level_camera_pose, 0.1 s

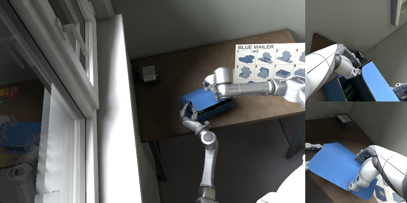R 104 1398 959, 6 99 -15, -37 17 91, 89, tips 10 -2 134, 25 103 136, 6 103 136, -11 104 132. L -20 1444 915, 11 11 99, 99 -6 -11, 8, tips 16 -38 135, 26 -62 137, 6 -63 136, -12 -62 131. Base. Camera 2373, -13 82 55, 99 15 0
R526850490506599485463517591089t500500500i500500500m500500500r500500500 L495861479511511599599494489008t500500500i500500500m500500500r500500500 B500500500

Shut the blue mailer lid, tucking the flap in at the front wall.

R526850490507599484463517591089t500500501 L496861474512511599599494489021t499507500i500490499m500493500r500492500
